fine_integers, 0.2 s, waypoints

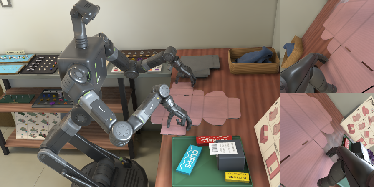R 490 -126 22, -13 -15 -98, 99 3 -13, 84, tips 15 -3 124, 24 96 125, 6 97 125, -10 40 66, -22 39 59. L 505 310 23, -11 16 -98, -99 10 13, 84, tips 15 2 124, 24 -98 125, 6 -96 125, -10 -41 66, -21 -39 60. Base. Camera 616 -1488 1083, -18 83 -52, 98 16 -10
49043,-12580,2191,21550,22519,-3072,8420,1526,-266,12429,2353,9645,12529,578,9664,12527,-983,4015,6645,-2157,3938,5941,50532,30991,2292,-20699,23141,2986,8426,1523,225,12429,2366,-9755,12541,602,-9647,12517,-972,-4064,6600,-2092,-3876,5974,0,0,0

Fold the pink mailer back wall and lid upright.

47855,-12487,2098,21103,22963,-3080,8389,1525,-270,12426,2369,9564,12530,583,9644,12528,-990,4002,6683,-2137,3937,5931,47779,31122,2191,-21191,22878,3113,8299,1529,247,12425,2364,-9485,12607,607,-9684,12525,-977,-4076,6606,-2068,-3871,5981,-3,3,0
